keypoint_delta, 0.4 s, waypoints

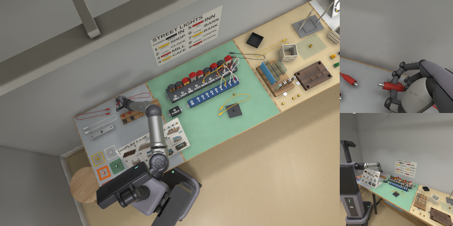R -525 1651 540, -56 81 -16, -28 0 96, 0, tips 14 29 90, 21 46 91, 6 38 53, -8 36 47. Base. Camera 1687, -9 96 27, 100 9 0

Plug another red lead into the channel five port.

R482456508545517480530517483t505510495i496491494m500500500r500500500 B500500500
